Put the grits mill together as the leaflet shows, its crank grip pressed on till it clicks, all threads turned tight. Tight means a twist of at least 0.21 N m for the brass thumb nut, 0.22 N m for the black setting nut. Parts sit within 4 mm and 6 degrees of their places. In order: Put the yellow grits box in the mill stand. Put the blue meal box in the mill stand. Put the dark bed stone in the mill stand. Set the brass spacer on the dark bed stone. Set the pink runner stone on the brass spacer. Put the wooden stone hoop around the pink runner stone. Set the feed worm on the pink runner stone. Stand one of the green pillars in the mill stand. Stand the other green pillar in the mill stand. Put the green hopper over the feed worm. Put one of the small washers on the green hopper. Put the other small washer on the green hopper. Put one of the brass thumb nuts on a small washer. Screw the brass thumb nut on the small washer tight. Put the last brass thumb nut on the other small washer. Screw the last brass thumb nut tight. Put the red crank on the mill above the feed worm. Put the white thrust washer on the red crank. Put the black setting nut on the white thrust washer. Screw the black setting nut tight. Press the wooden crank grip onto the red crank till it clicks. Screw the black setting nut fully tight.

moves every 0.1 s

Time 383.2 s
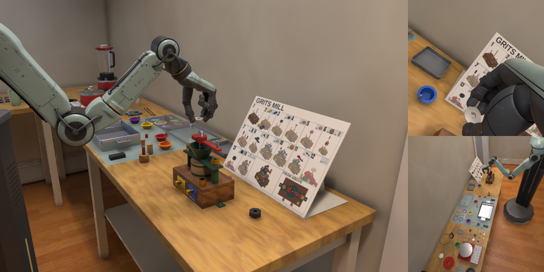C519 R496580532500600500586500551024t519533649i531577650m508576649r486551568e408575488

hold
hold
hold
R501499489 B500500500
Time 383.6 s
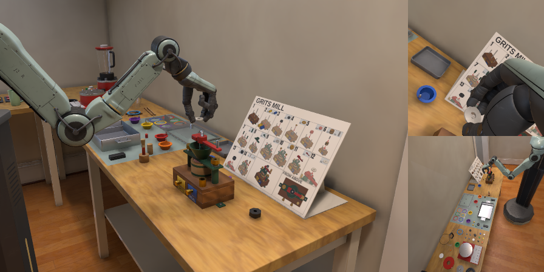C519 R496580532500600500586500551024t519533649i531577650m508576649r486551568e408575488

R503497477500499500500
R504496466
R505496460500499500500
R505497461500498500500
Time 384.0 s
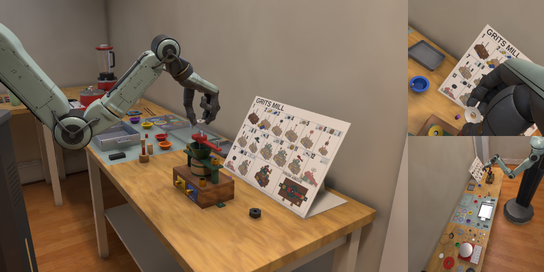C519 R498579518500600501585499552024t519533649i531577650m508576649r486551568e409575482

R504497467
R503502477499499501500
R501507487
R500506495
